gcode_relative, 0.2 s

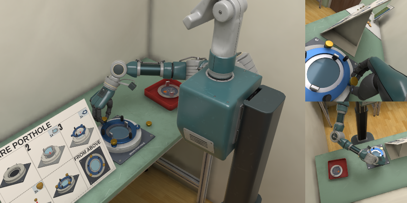R 561 -27 66, 1 -1 -100, 10 99 -1, 18, tips 13 27 124, 24 61 125, 6 59 126, -10 43 55, -22 42 51. Base. Camera -365 871 1112, 48 -64 -60, -78 -62 3

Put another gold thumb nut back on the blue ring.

G91 G1 X-1.3 Y-0.2 Z-0.2 A0.3 B0.1 C-19.7 S2.9
